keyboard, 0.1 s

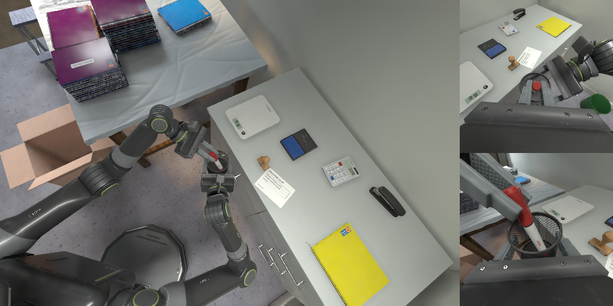R 9 763 232, -1 44 90, 100 0 1, 79. L -10 680 232, 72 63 -30, -39 0 -92, 17. Camera 887, 7 94 34, 100 -7 0

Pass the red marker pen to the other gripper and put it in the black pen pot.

R> x13 L> d1 f4 x17
